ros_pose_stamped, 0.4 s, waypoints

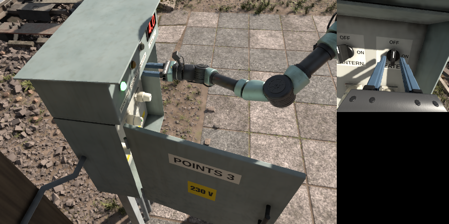R 557 -471 1160, 70 -71 0, -71 -70 0, 36. Camera 871 288 1791, -32 -59 -74, -83 55 -7
pose: {position: {x: 0.5569, y: -0.4713, z: 1.1604}, orientation: {x: 0.654, y: -0.272, z: 0.651, w: 0.272}}
gripper: {position: 0.0359}

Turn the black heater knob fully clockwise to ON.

pose: {position: {x: 0.5679, y: -0.4834, z: 1.1613}, orientation: {x: 0.652, y: -0.270, z: 0.653, w: 0.276}}
